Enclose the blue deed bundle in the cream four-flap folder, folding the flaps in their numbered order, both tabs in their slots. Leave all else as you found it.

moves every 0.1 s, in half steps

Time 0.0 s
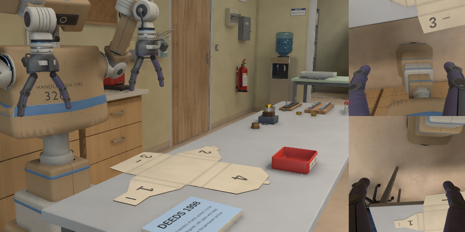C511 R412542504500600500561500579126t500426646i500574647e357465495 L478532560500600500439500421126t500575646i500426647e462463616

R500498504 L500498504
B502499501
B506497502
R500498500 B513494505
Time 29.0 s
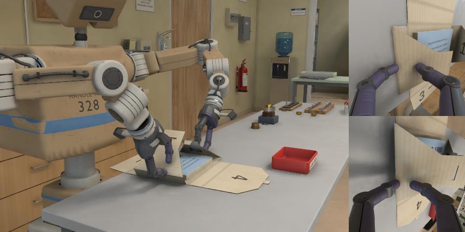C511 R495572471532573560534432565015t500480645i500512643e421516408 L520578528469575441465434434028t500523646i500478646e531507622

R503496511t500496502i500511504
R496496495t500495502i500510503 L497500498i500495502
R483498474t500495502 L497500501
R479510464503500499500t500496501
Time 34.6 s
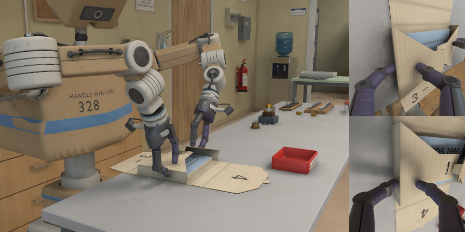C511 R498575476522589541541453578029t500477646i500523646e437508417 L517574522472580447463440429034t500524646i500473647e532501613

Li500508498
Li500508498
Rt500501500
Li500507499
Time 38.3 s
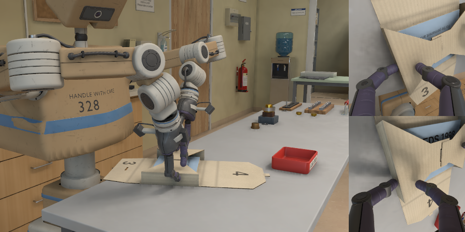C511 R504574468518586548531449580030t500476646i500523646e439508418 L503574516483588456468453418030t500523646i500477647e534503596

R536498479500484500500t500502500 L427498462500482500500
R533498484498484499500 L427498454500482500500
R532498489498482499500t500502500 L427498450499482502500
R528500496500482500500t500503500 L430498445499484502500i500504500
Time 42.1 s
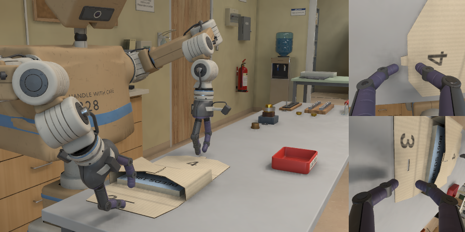C511 R475574430532574559536433565029t500477646i500523646e398514404 L521577524496600492452491413029t500523646i500478647e527492581

hold
R503506507 L501506498500502500500
R508514510500502500500 L503514495
R505516508 L505516496
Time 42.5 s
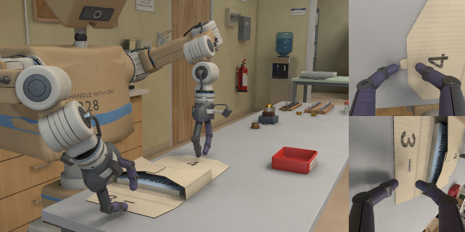C511 R476576431533574558536433565029t500477646i500523646e399515404 L521579523496600493451492413029t500523646i500478647e527493580

R501512505 L500512500
R502504508 L495506497
R503498514 L491502492
R505498512t500499501 L489502487500500500500
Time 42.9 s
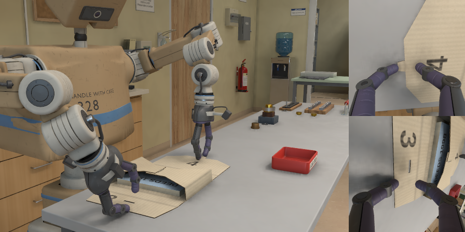C511 R477577432533574558536433565028t500478645i500523646e399516404 L521580522496600493451492413029t500523646i500477646e527494579

R504498509 L489504487503500499500
L491504488504500498500
L492504490504500498500
L492502493511500493500i500507500
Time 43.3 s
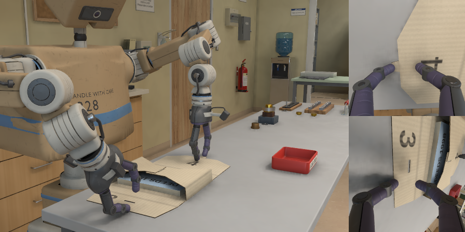C511 R477577432533575558537433565029t500477646i500523646e400516404 L520580519499600498452497413036t500523646i500471647e525493573

L492498493521500489500i500509500e457480435
L494496494521500489500i500511499e452476436
L495496497514500492500i500512498e462484454
R501500505 L496496500510500494500t500502501i500514497
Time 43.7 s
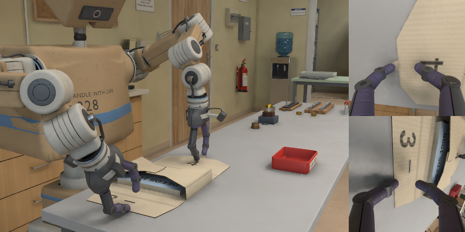C511 R477577432533575558537433565029t500477646i500523646e400515404 L519579519506599511452513413034t500522646i500471649e517489562

R500500504 L496494500510500494500t500503501i500514496e468492467
R499500502 L497494498510500494500i500515496
Rt500499501 L497492501508502495500i500514495
L503488511493502503500t500501500i500514496
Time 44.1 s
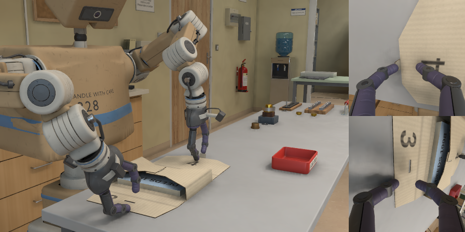C511 R477577432533574558536433565028t500478646i500523646e400516404 L519578519509598517452519414028t500524647i500479646e511487557

Rt500498501 L508488521479500511500t500499499i500511496
Rt500497501 L515498530472500516500i500501500
L511506528469500517500t500499500i500493502
R498498503t500497501 L506512517473500514500i500491503
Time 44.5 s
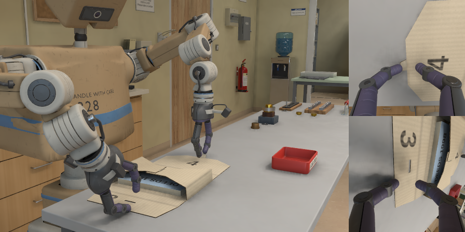C511 R477577432533574558536433565028t500478646i500523646e399516404 L521578523500600499451499413022t500523646i500484645e523487575

L500514507479500511500
Rt500497500 L495508497489500507500
L492502490
L491498488503500499500i500498501
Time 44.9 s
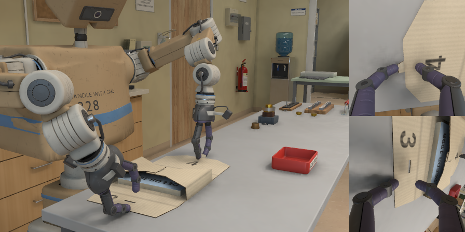C511 R477577432533574558536433565029t500477646i500523646e399516404 L521580522495599490452489413030t500523646i500476646e527490581

Rt500497501 L492494490505500496500
L492490490504500498500i500502500
R501498505t500496501 L492488490500500500500
L492490490492500505500i500506499
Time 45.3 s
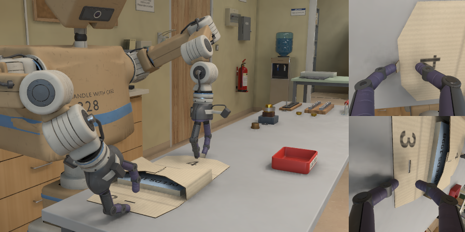C511 R477577432533574558537433565029t500477646i500523646e399516404 L519578519496600491451490413033t500523646i500474647e525489577

L493492491483500509500i500506499
R500498504 L496496495476500513500i500506499
L497498498472500516500
R500498504 L497500498473500514500i500504499
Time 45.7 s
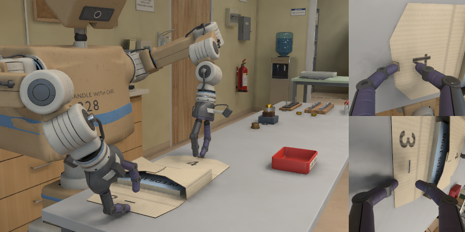C511 R477577432533574558537433565030t500476646i500523646e399516404 L519578518486596475453471416029t500523646i500477647e529493587

L497500501477500512500
L503498514479500511500i500503499
L512496526481500512500
L512502526488500509500i500500501
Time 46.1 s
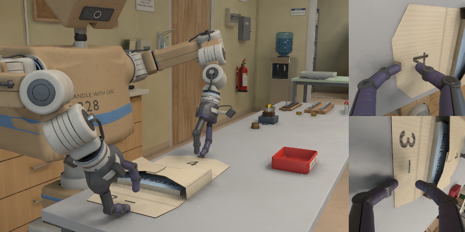C511 R477577432533574558536433565030t500476646i500523646e399516404 L520578520479590461457456422026t500523646i500481646e533499600

L507508516i500498501
Rt500498501 L499506502i500497501
R500498504t500498502 L492502493
R501498505 L492500490i500497500
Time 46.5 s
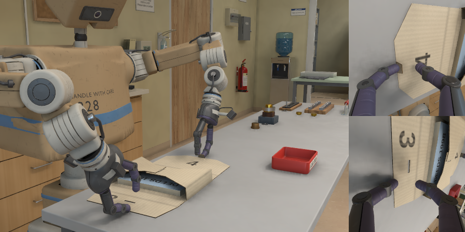C511 R477577432533574558537433565030t500476646i500523646e399516404 L520579520478589461457455422028t500523646i500478646e533501602

L494500494
L495500497
Li500500501
Rt500499500
hold
R502498508 L497500498i500501501
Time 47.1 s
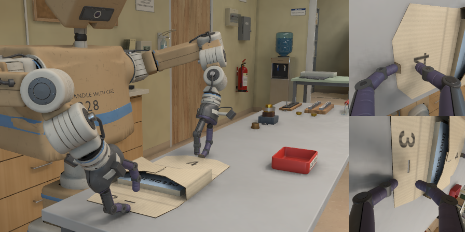C511 R477577432533575558537433565030t500476646i500523646e400516404 L520578520478589461457455422031t500523646i500476646e533500601

R502490508 L495496497
R502480508 L495490497i500502502
R502474508t500502499 L495482497i500503501
R502470508t500504499 L495472497i500505500
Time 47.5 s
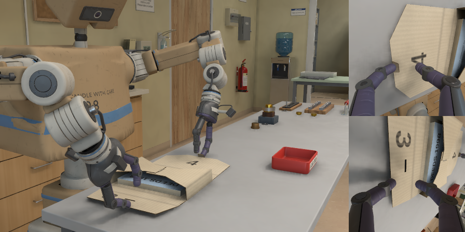C511 R478574433533575558537433565033t500473647i500523646e400515404 L519576519478589461457455422034t500523646i500472649e533499600

R503470511t500505499 L493464496i500507499e493476496
R505470515t500505499 L492456493i500509498
R507472520t500506498 L489448487i500510497
R511472525t500508498 L486442480i500512497
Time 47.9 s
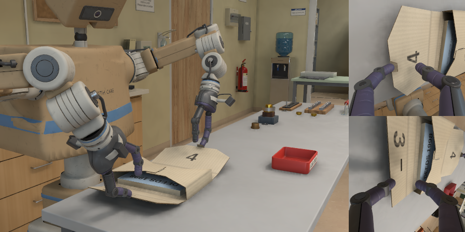C511 R479568435533575558537434565035t500471647i500523646e400513404 L518567517478590461457456421038t500523646i500469649e531494600

R515474530t500509498 L481440470i500515496
R516478535t500511498 L477440461i500518496
R519484539508498495500t500512498 L471446450491502504500i500522495
R518490536511498493500t500509499 L470456449487500506500i500523494
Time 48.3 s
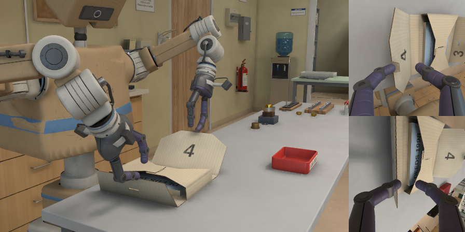C511 R482563441533573559536432564022t500484643i500523646e402511404 L514554509477589459457453423030t500523646i500476646e528487595

R511498525510500494500t500501501 L478478466490500506500i500520495
Rt500496502
R501498505t500493503 L497498498i500503501
Rt500490503 L497498501i500497503
